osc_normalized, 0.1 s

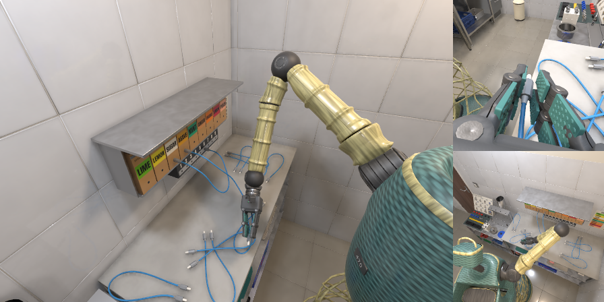R 481 -199 156, 6 86 -51, 95 -21 -25, 16. Base. Camera 501 319 919, 10 -81 -57, -99 -10 -2

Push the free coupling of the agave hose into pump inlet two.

[0.037, -0.149, 0.065, 0.070, 0.051, -0.188, 1.00, 0.000, 0.000, 0.000]
